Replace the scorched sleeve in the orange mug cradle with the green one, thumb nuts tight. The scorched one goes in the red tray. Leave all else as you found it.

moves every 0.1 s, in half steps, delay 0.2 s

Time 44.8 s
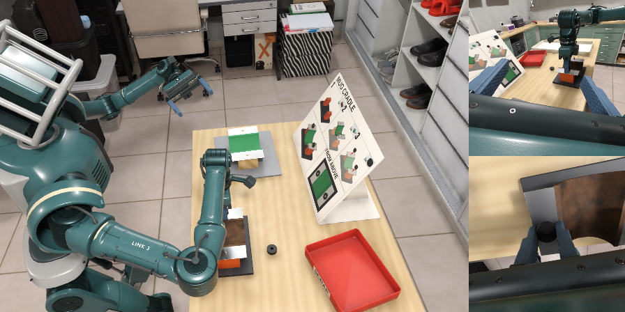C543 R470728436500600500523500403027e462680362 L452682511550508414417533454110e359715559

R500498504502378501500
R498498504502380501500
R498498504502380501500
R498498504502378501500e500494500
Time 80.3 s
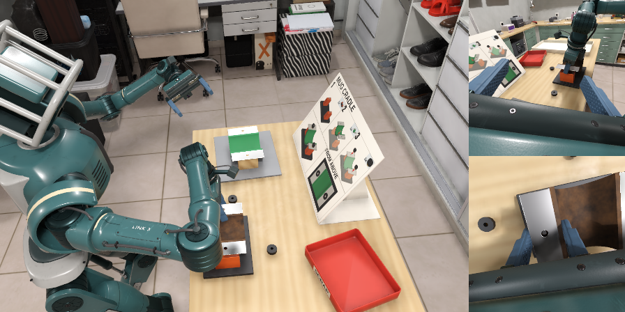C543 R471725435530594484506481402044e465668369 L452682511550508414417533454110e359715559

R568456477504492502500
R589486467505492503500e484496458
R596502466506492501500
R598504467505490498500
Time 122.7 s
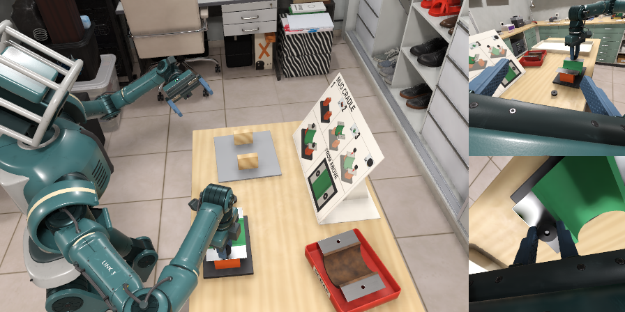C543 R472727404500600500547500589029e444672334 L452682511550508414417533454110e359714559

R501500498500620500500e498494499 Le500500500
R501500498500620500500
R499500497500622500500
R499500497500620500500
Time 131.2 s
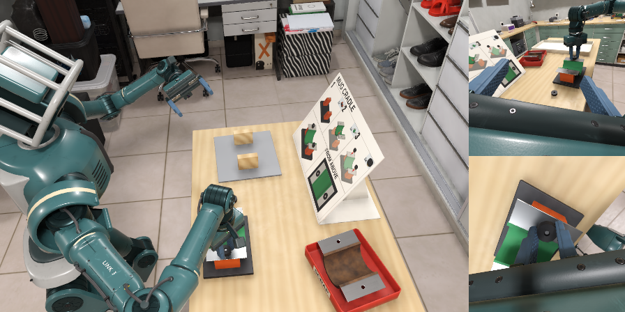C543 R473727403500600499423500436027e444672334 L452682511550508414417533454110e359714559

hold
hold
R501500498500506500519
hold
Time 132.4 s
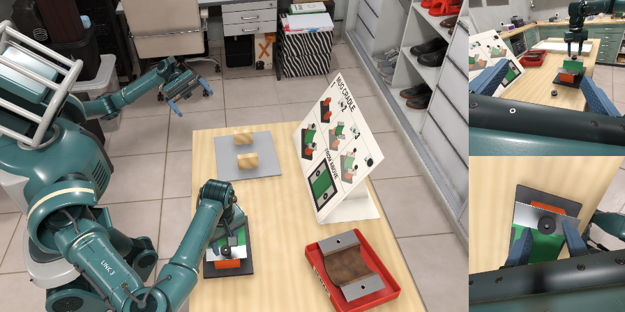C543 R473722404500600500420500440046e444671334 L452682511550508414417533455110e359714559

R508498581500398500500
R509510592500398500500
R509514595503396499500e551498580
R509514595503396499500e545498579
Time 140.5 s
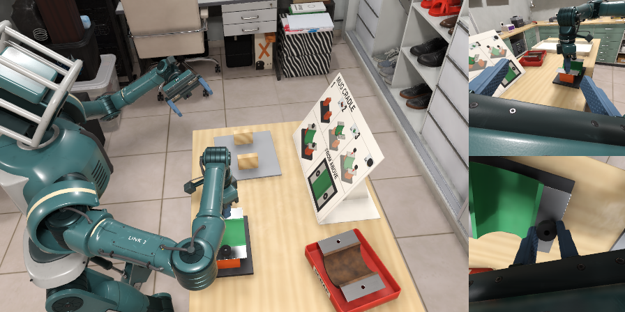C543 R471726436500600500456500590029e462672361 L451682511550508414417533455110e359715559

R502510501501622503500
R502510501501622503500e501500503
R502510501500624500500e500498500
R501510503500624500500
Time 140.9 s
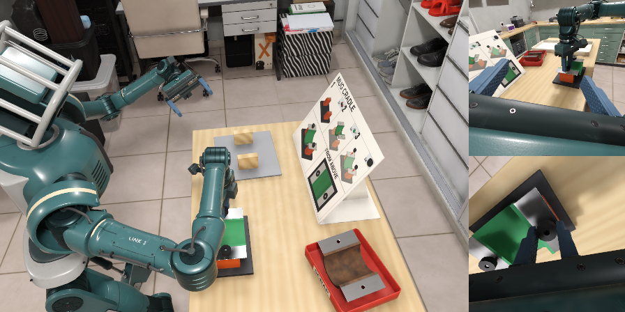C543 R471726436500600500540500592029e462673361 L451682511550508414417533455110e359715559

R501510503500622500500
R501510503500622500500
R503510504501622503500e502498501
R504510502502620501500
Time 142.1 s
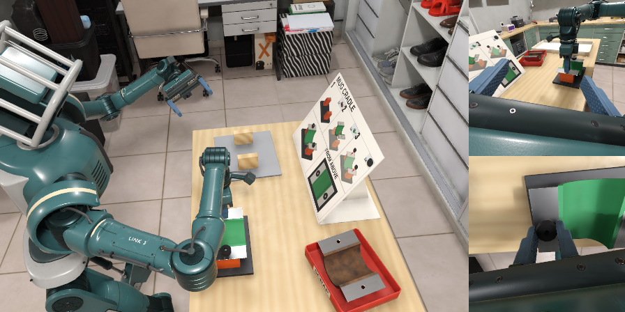C543 R470726436500600500511500401029e462673361 L451682511550508414417533454110e359715559

R504510502502622501500
R504510500500614500500
R504510500500574500500
hold
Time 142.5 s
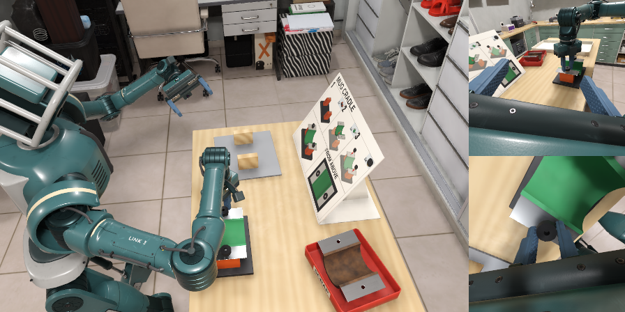C543 R470726436501600500431500428029e462673361 L451682511550508414417533454110e359715559

hold
hold
R503510499500502500510
hold
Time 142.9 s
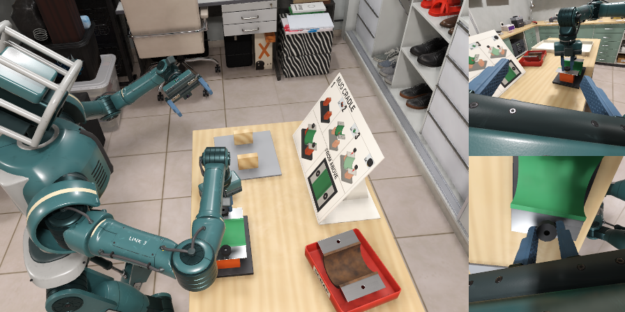C543 R471726436501600500411500453029e462674361 L451682511550508414417533454110e359715559

hold
hold
R499498502500474500500e501490498
R499498502500426500500
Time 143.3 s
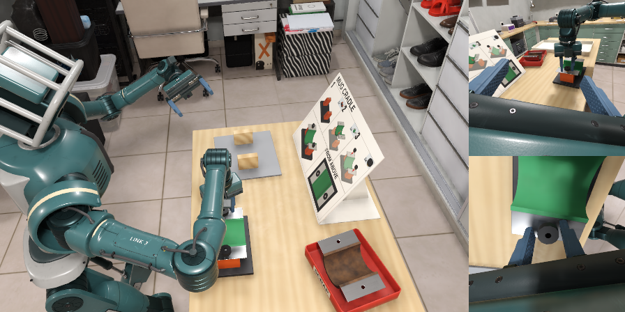C543 R471728436500600500411500454039e462674361 L452682511550508414417533454110e359715559

R500498500500392500500
R500498500500380500500
R500498500500380500500
R500498500500380500500
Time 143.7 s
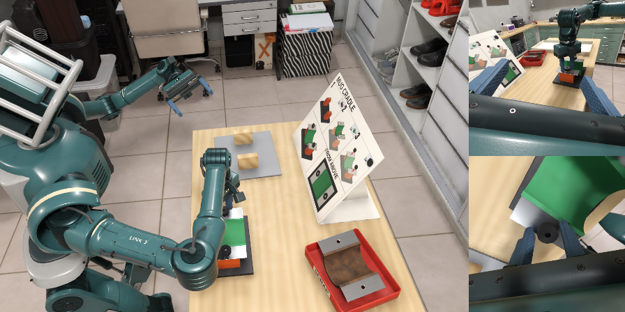C543 R471727436500600500449500414039e462673361 L452682511550508414417533454110e359715559

R498498499501380498500e499496497
R498500499501380498500
R500500500500380500500
R500498500500382500500
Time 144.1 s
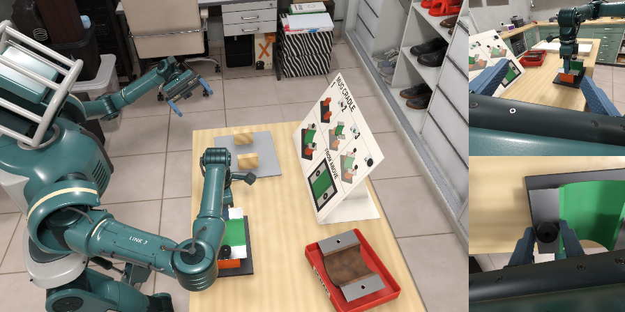C543 R471727436501600500533500406039e462673361 L452682511550508414417533454110e359715559

R500498500500380500500
R498498499500380500500e501494498
R500500500500380500500
R500500500501380498500
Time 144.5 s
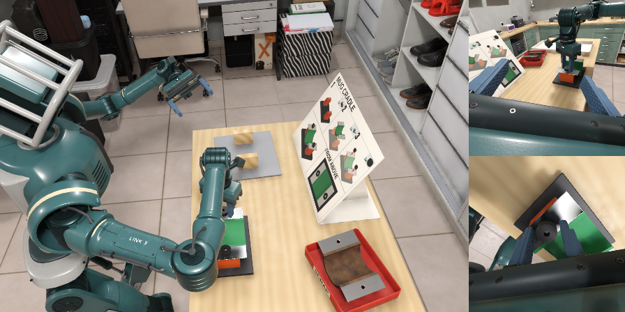C543 R471727436500600500593500464039e462674361 L452682511550508414417533454110e359715559

R500500500501380498500
R500500500500380500500
R500500500500380500500e501496498
R500500500500378500500
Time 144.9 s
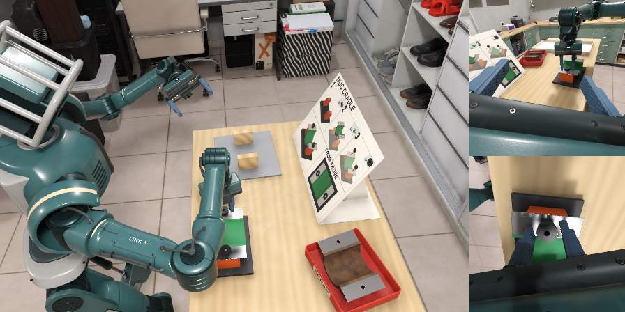C543 R471727436501600500588499548039e462673361 L452682511550508414417533454110e359715559

R500500500500380500500
R500500500500380500500
R500500500501380498500
R500500500501380498500e500498500
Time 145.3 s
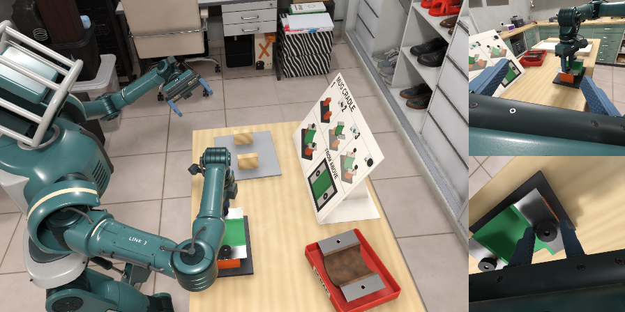C543 R470727436500600500519500598039e462673361 L452682511550508414417533454110e359715559

R500500500500380500500
R502500501498378499500
R500500500500406500500
R500500500500452500500
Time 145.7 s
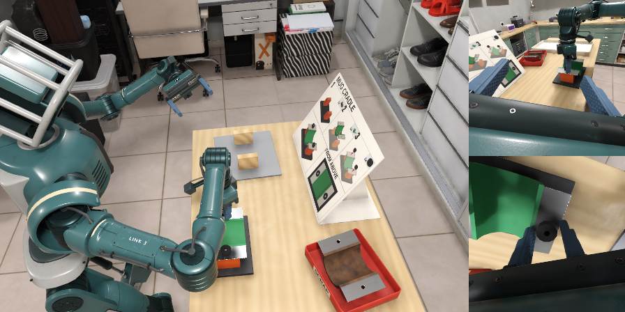C543 R471727436500600500437500577039e462673361 L452682511550508414417533454110e359715559

hold
hold
hold
R500500500500502500461
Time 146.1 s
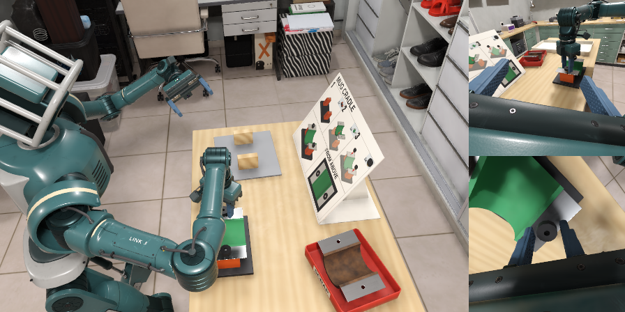C543 R471727436500600500415500553039e462674361 L452682511550508414417533454110e359715559

hold
hold
hold
hold
hold
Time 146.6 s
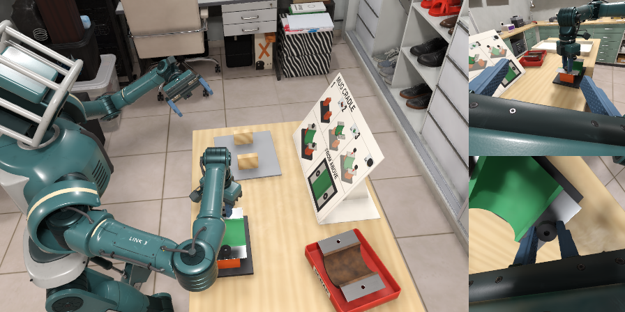C543 R471727436500600500416500554029e462674361 L452682511550508414417533454110e359715559

R500500500500526500500
R500500500500572500500e500494496
R500500500500606500500
R500500500500618500500
R500500500500620500500
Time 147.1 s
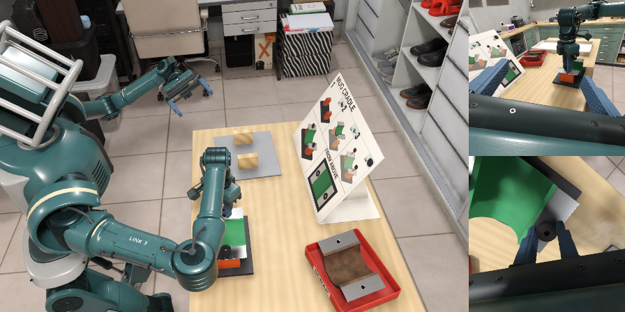C543 R471727436500600500430500572029e462673361 L452682511550508414417533454110e359715559

R500500500500620500500
R500500500500620500500e502494501
R500500500502620501500
R500500500501622503500
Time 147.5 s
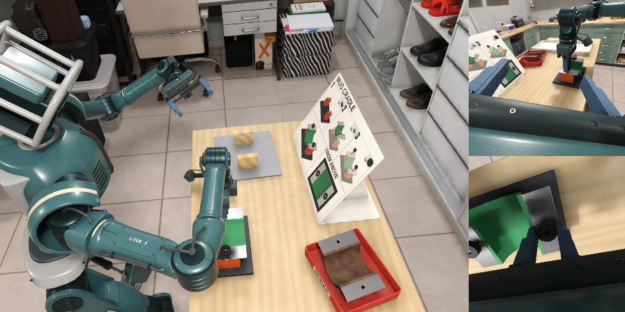C543 R471727436501600500510500600029e462674361 L452682511550508414417533454110e359715559

R500500500501620503500
R500500500500620500500
R500500500500620500500e501496498
R500500500500620500500
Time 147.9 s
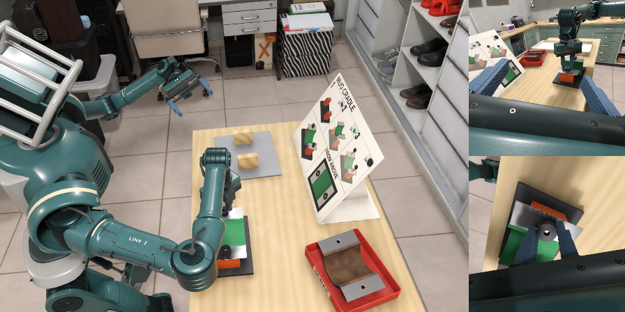C543 R471727436500600500582500557029e462673361 L452682511550508414417533454110e359715559

R500500500499622502500
R500500500499622502500
R500500500499622502500
R500500500501622503500e500498500
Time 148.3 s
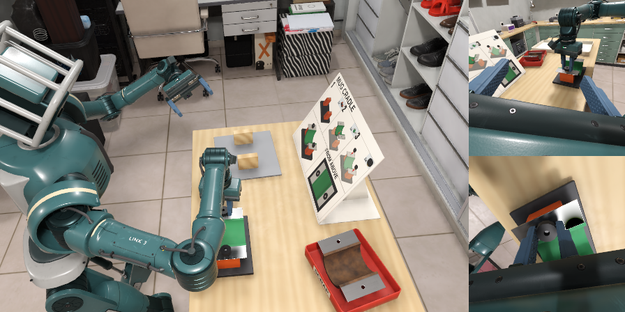C543 R471727436501600500597500474029e462673361 L452682511550508414417533454110e359715559

R502500501502620501500
R502500501502620501500
R502500501502622501500
R502500501502622501500e500496496
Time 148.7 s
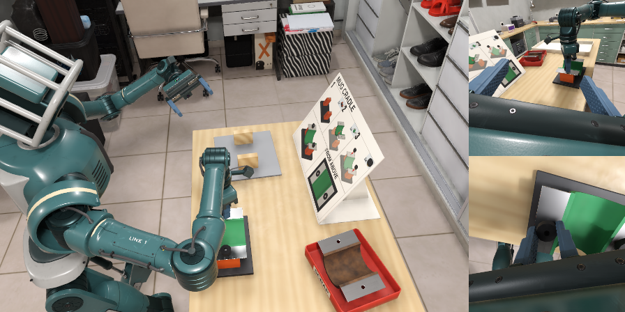C543 R470727436501600500542500409029e462673361 L452682511550508414417533454110e359715559

R502500501502620501500
R500500500502620501500
R500500500502620501500
R501500498502594501500
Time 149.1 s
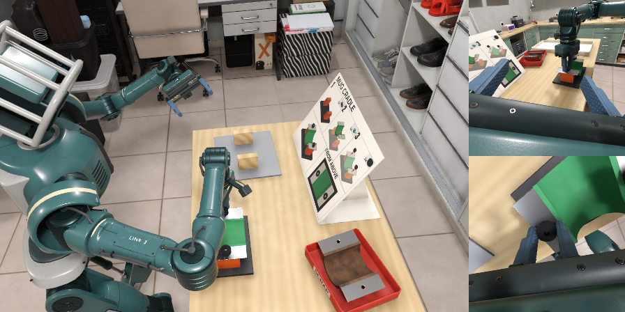C543 R470727436500600500457500410029e462673361 L452682511550508414417533454110e359715559

R501500498502548501500
hold
hold
hold
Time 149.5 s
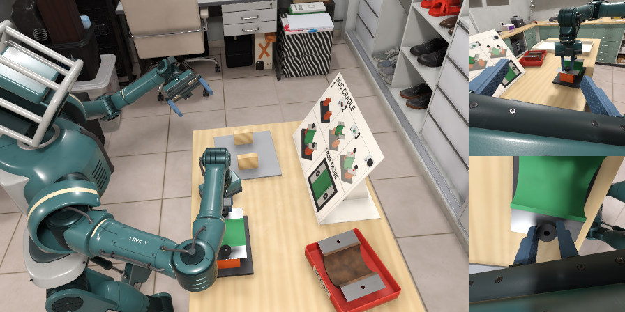C543 R471727436500600500412500453029e462674361 L452682511550508414417533454110e359715559

R501500498500500500510
hold
hold
hold
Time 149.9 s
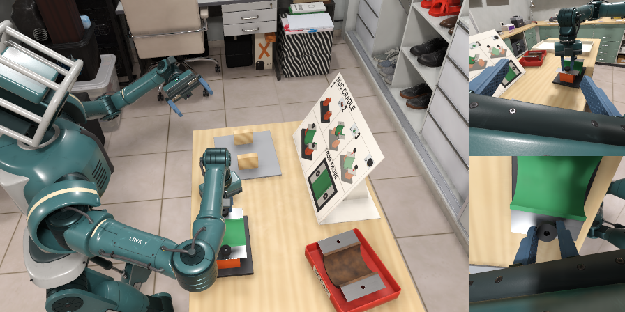C543 R471727436500600500411500455034e462674361 L452682511550508414417533454110e359715559

R499500502500472500500
R499500502500426500500e502494501
R500500500501392498500
R500500500501382498500
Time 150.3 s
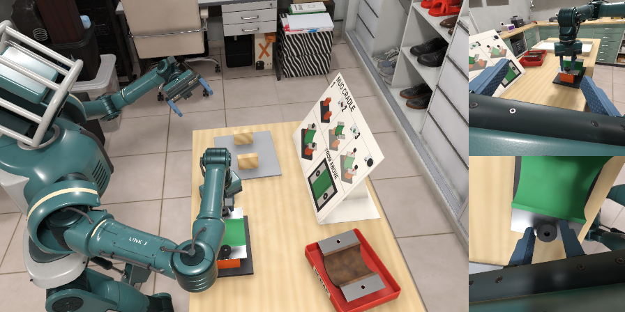C543 R471727436500600500418500442039e462674361 L452682511550508414417533454110e359715559

R500500500501380498500
R500500500498378499500
R500500500498380499500e503494499
R500500500500380500500
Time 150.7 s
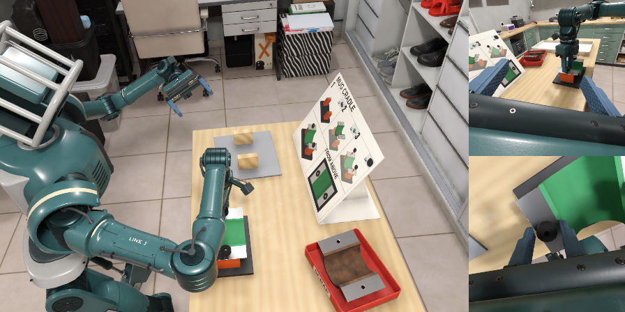C543 R471727436500600501489501401039e462674361 L452682511550508414417533454110e359715559

R500500500501380498500
R500502500501380498500
R500500500500380500500
R500500500500380500500e501496498
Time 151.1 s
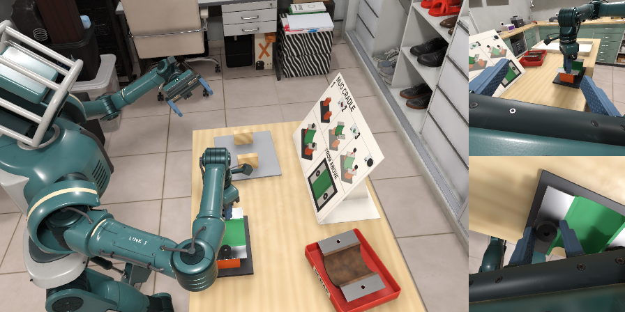C543 R471727436501600500570500428039e462673361 L452682511550508414417533454110e359715559

R500500500500380500500
R500500500500380500500
R500500500500380500500
R500500500501380498500
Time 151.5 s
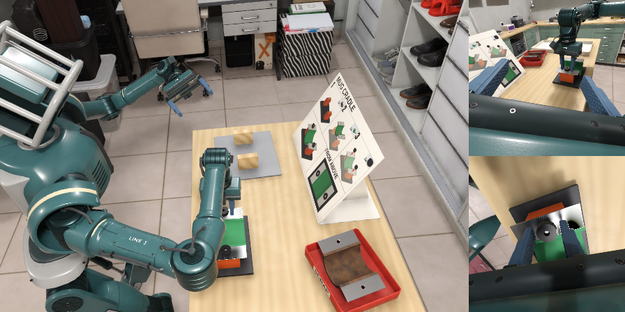C543 R471727436500600500600500507039e462673361 L452682511550508414417533454110e359715559

R500500500501380498500e500496500
R500500500500378500500
R500500500500380500500
R500500500500380500500
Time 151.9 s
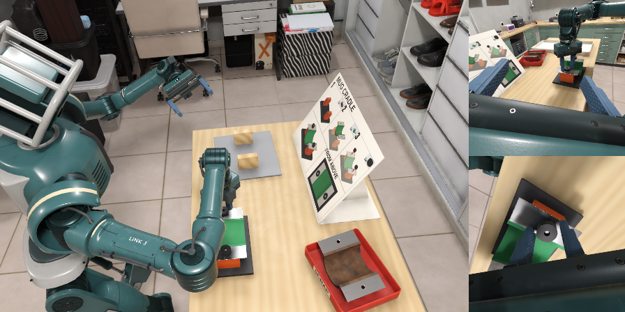C543 R471727436500600500558499581039e462673361 L452682511550508414417533455110e359715559

R500500500500380500500
R500500500501380498500e500496500
R500500500501380498500
R500500500500382500500
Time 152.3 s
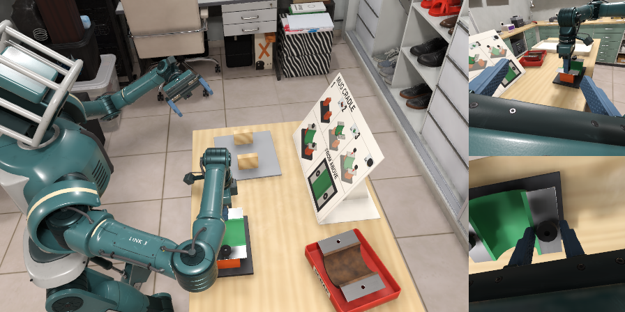C543 R471727436500600500475500597039e462674361 L452682511550508414417533454110e359715559

R500500500498404499500
R500500500500452500500
hold
R500500500500500500500
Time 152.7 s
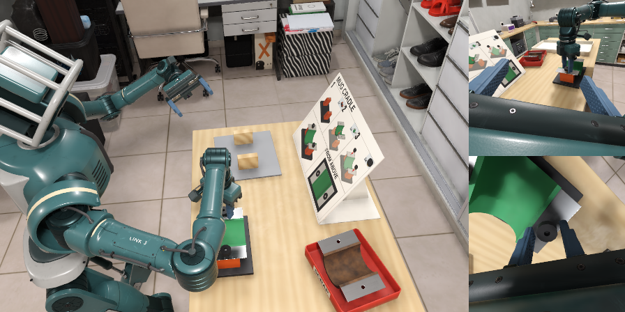C543 R471727436500600500417500555039e462673361 L452682511550508414417533454110e359715559

hold
R500500500500500500462
hold
hold
